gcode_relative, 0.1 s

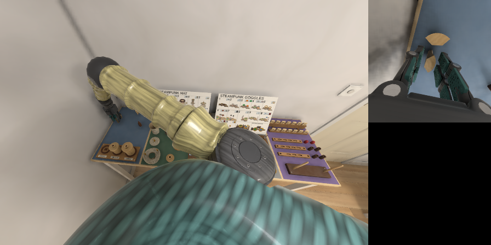R 957 -212 48, 3 2 -100, -80 -60 -3, 33. Base. Camera 98 -59 849, 38 -47 -79, -78 -63 0

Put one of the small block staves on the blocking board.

G91 G1 X0.0 Y0.0 Z0.0 A0.0 B0.0 C0.0 S11.6
